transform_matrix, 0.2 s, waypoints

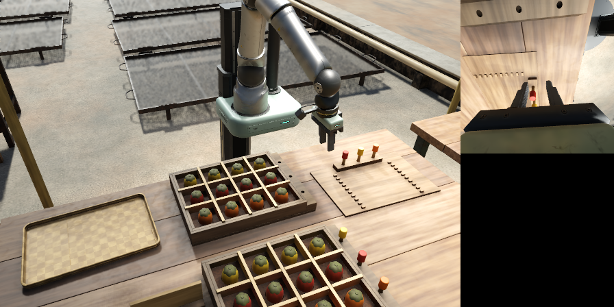R 487 73 116, 0 16 -99, -100 2 0, 36. Base. Camera 1298 -570 802, -75 29 -59, 36 93 -1
matrix: -0.016 -1.000 0.001 0.487 -0.987 0.016 0.160 0.073 -0.160 0.001 -0.987 0.116; gripper: 0.036
base: 0.000 0.000 0.000

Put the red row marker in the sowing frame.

matrix: -0.016 -1.000 -0.002 0.501 -0.999 0.016 0.046 0.117 -0.046 0.003 -0.999 0.114
